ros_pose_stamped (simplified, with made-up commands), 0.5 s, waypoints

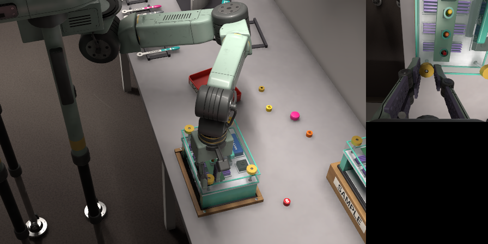R 392 -461 125, 0 0 -100, 100 2 0, 23. Base. Camera 110 -1181 1135, 20 66 -73, 96 -28 0
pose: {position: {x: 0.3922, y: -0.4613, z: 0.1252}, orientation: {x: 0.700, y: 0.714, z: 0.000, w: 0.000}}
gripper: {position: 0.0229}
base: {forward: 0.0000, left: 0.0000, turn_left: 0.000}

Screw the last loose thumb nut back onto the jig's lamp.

pose: {position: {x: 0.3919, y: -0.4613, z: 0.1258}, orientation: {x: 0.971, y: 0.238, z: -0.001, w: 0.000}}
gripper: {position: 0.0135}
base: {forward: 0.0002, left: 0.0001, turn_left: 0.000}
